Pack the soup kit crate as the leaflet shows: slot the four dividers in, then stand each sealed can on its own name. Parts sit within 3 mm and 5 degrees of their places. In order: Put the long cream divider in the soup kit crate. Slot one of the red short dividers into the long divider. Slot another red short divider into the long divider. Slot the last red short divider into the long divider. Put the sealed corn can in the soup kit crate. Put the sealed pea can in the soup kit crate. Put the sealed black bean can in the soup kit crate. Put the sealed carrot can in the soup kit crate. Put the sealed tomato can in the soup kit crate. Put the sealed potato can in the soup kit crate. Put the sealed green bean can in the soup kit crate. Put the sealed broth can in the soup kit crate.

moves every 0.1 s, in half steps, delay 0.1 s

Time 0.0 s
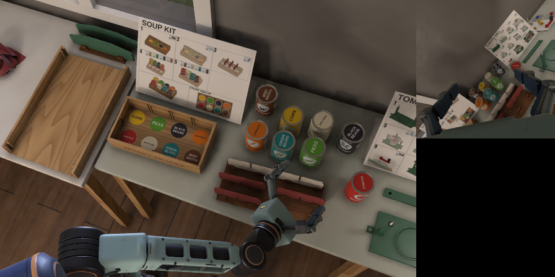C567 R543796341555540573559543431138e423735287

hold
E500493
E486490
E458492
E425496
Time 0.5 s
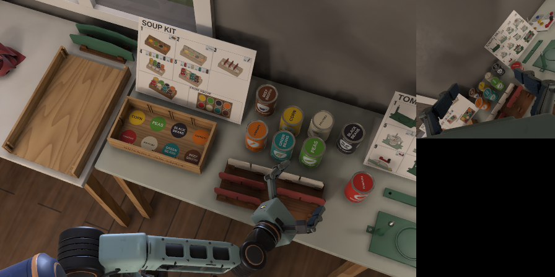C567 R543796341555540573559543431138e423735287

E394498
E369499
E350500
E337500
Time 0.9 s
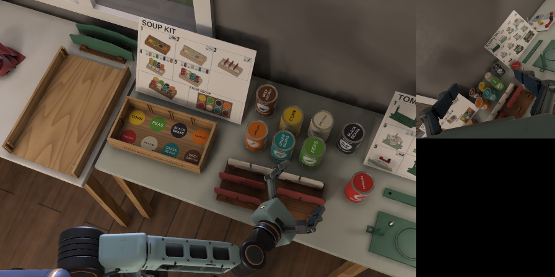C567 R543796341555540573558543431138e423735287

E375543
E427592
E470628
E490634
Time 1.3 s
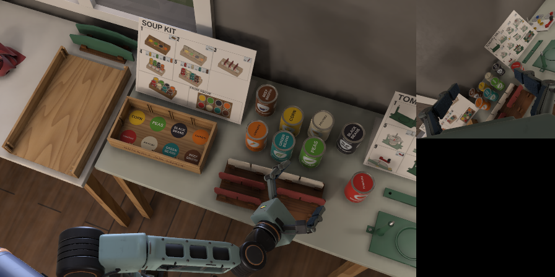C567 R543796341555540573558543431138e423735287

E497619
E499594
E500564
hold
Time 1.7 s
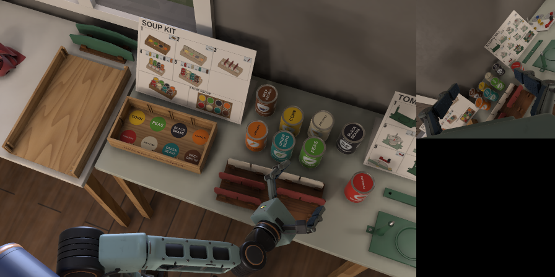C567 R543796341555540573558543431138e423735287

hold
hold
hold
hold
hold
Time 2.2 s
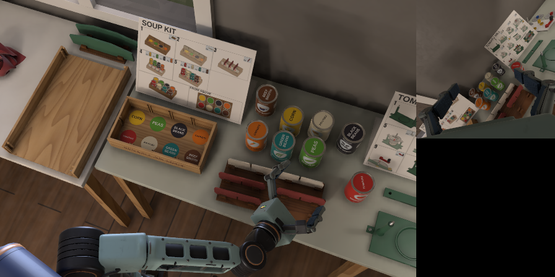C567 R543796341555540573559543432138e423735287

hold
R499520513494478499500
R497542528490458500500
R502554532487448499500
R496554534488446496486
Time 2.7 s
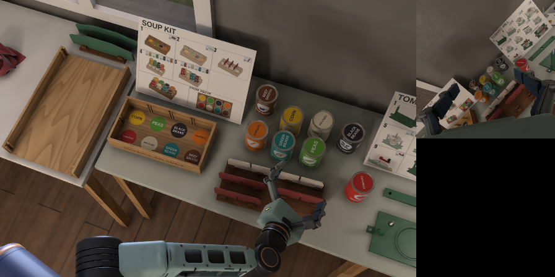C567 R543804345536545581574539445138e439732280

R495556532487444495500
R499556530488446493470
R497554531488446493500
R497554531490446492471
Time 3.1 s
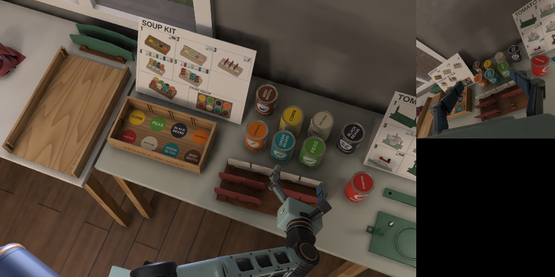C567 R542815351507551585591532473114e461734271

R499554530490446490500e616548479
R499556530490446490473
R500556529492446488500
R500556532494446487473
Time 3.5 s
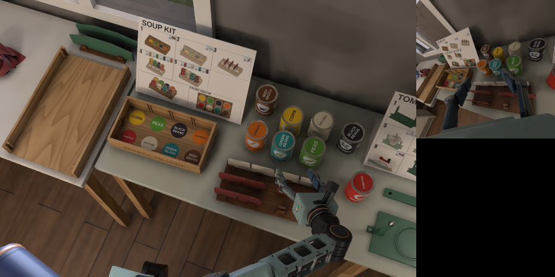C567 R542827358477558578596524511079e486744267

R500556529495448486500
R500556529495448486474
R499556530497446485500
R501558530499446484478
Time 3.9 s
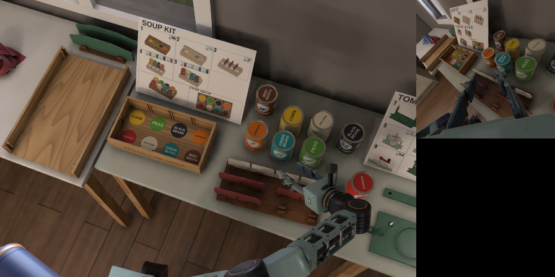C567 R542840365454565561586516548046e505758274

R500558529502448484500
R500556529503448486500
R501556530503446486500
R501556530503448486500
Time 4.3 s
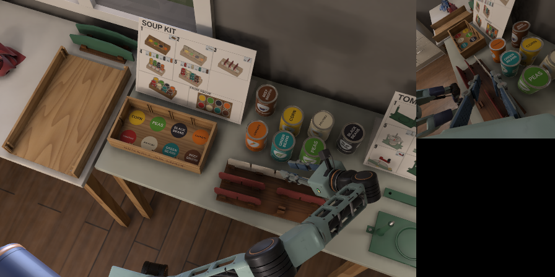C567 R542852371440570539561507579030e517775289

R500554529505450487500
R500550524507454488500
R500530514503474493500
R501510504501492497500
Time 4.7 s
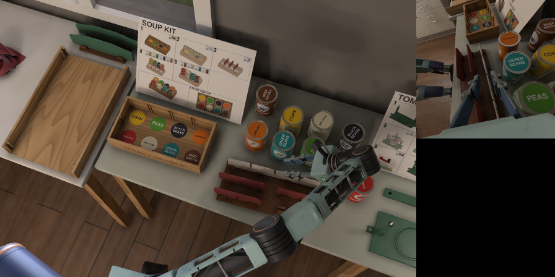C567 R542864377436575519529501596030e521794308

hold
hold
hold
hold
R488526503502500503500
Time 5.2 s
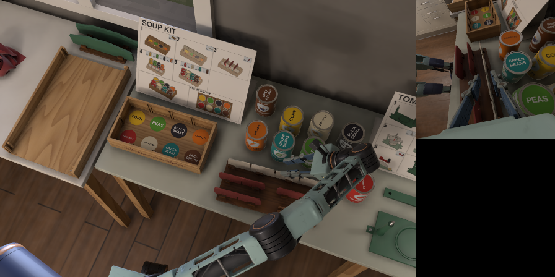C567 R542864377436575519528500596030e521794308

R477556506503500505500
R472566509
R474558508e507510493
R476544507500502500500
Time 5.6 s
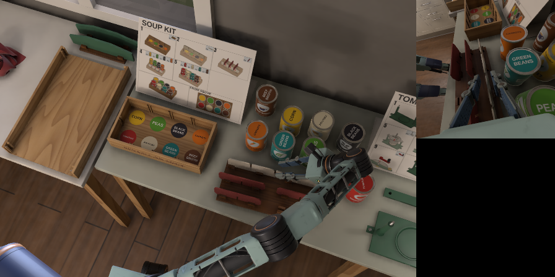C567 R538873378434573520528500596030e522797307

R482534505
R491518504
hold
hold
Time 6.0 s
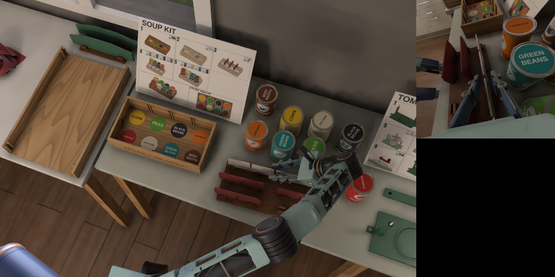C567 R534881379434573520529500596030e522798306

R500498500500500500470
hold
R500500500
hold
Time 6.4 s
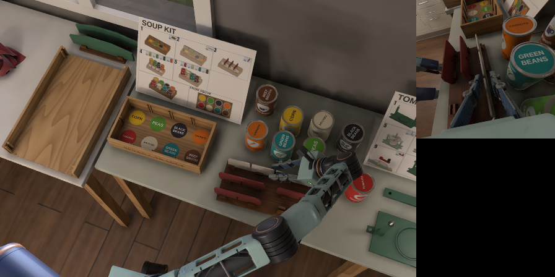C567 R534880379434573520529500596020e522798306

hold
hold
R500496500
R500470500
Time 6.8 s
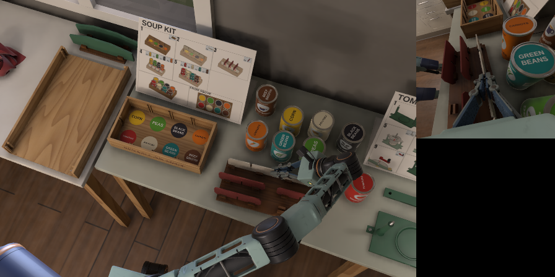C567 R534880379434573520529500596003e522797306

R497442499
R485430506
R467434512
R439442524498500501500
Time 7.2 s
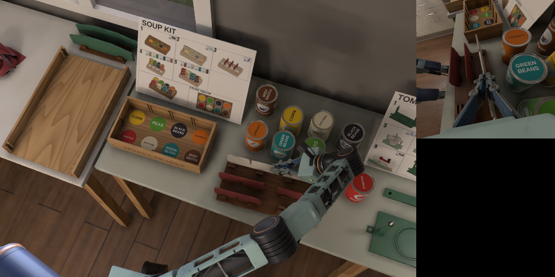C567 R533870379435573521530499596003e520791305

R416452533
R403464539e469444497
R403474539500502500500
R400482539
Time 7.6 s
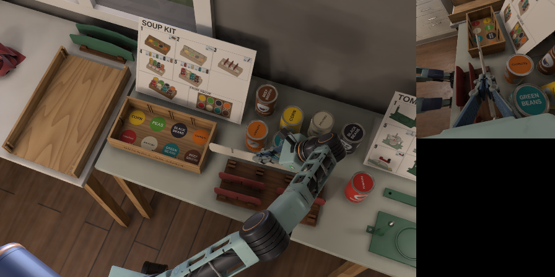C567 R516860386435573520530500596003e514778305

R397490541
R396496542
R399500540500502500500
R397502541e474480518
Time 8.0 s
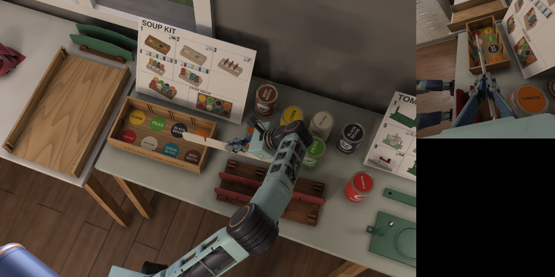C567 R495858395435573521531500595003e507769308

R397504541e476488521
R400504541e474490525
R399504540500502500500e470490527
R399506540
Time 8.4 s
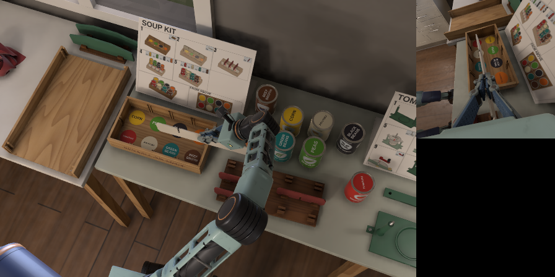C567 R472858404435573521531500595003e501766313

R399508540501502502500
R408508538
R414508534502502499500
R430510528502502499500
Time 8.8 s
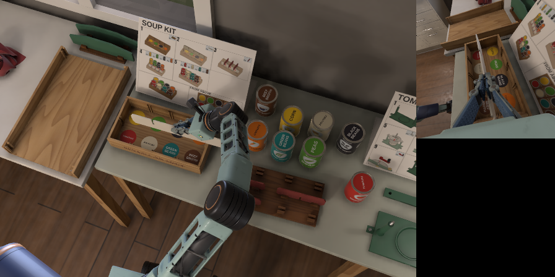C567 R450860413435573522533501595003e494766321

R442508522
R470504513
hold
hold
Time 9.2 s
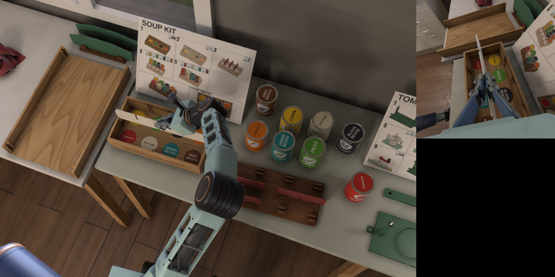C567 R438862418436573523533500594003e489766326

hold
R500500500
R499506503
R500514507501502502500
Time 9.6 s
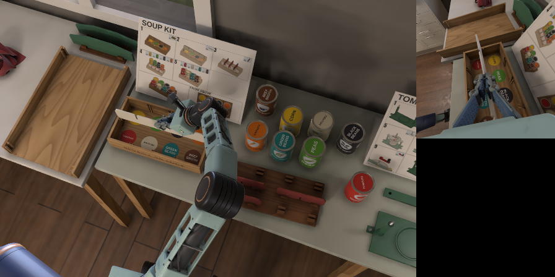C567 R438862418436573523533500594003e489766326

R500520507
R499520503
R498520501
R500522500e512516507
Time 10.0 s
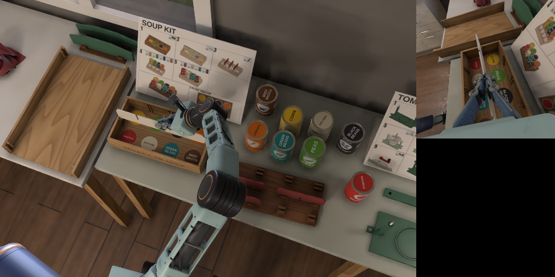C567 R438867419435572524534500594003e491769328

R500528500
R500538500
R500544500
R500544500
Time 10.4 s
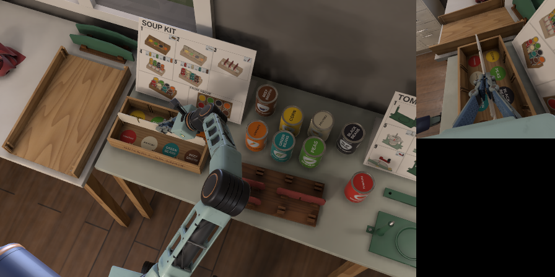C567 R438873419435572524534500594003e493772329

R500538500
R501530502
R500520500
hold
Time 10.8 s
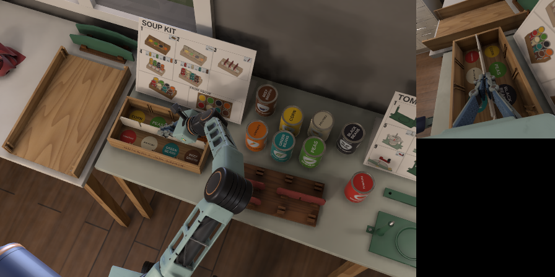C567 R438881419435572524534500594003e494777332

hold
R500500500
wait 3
R500500500500500500524
hold
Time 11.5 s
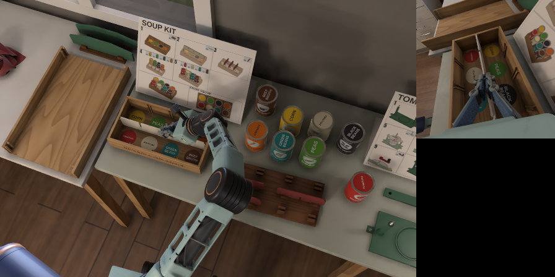C567 R438881419435572524534500594003e494778332

hold
hold
hold
hold
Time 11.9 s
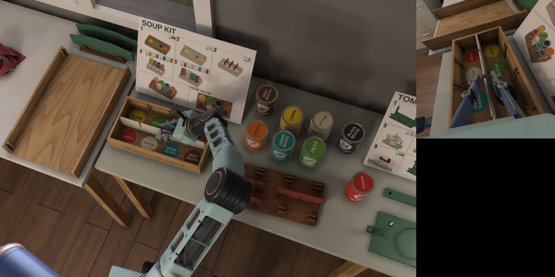C567 R438881419435572524534500594030e494778332

R502488499
R506460498
R512442497500510500500
R513450494500532500500
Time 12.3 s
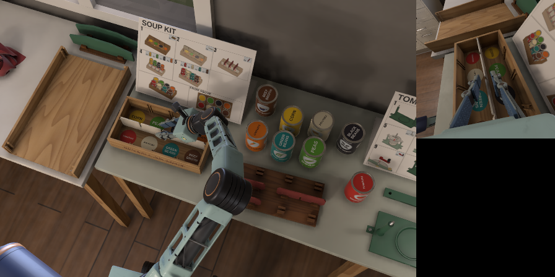C567 R439875419435572525535500594030e494775331

R515466490498550501500
R520478487498556501500
R528480484500558500500
R533484478500558500500
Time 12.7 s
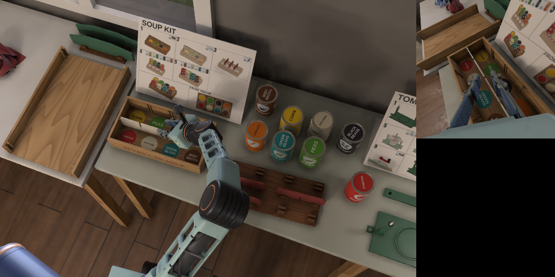C567 R443868416448572546567500575030e492763319

R534488475499558498500
R534492475499558498500
R535494474500558500500
R536498475500558500500e509494474
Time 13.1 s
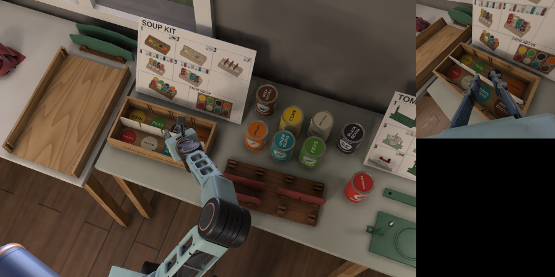C567 R450865411473572563592500539030e492755307

R536500475500558500500
R534498475500558500500
R537500473500558500500
R535500474499558498500
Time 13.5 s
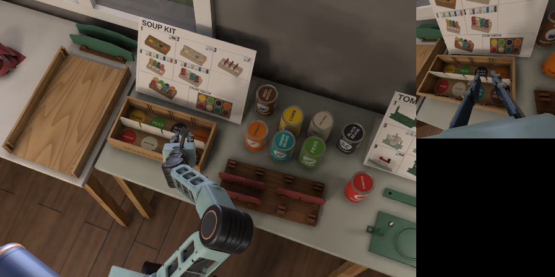C567 R458865405502572569600501496030e493754303

R535500476499558498500
R535500476499558498500
R537502473500558500500
R535500474500558500500
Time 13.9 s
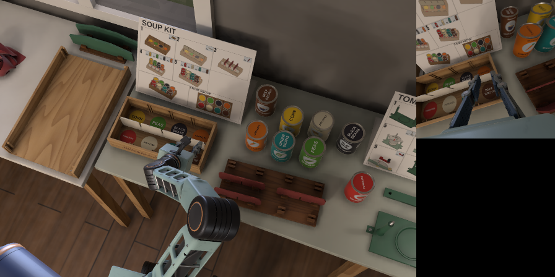C567 R466865399531573561589500454030e486752309

R535500474499560498500
R535502474497560499500
R535500474498558501500e489520541
R534500472500558500500e494522538
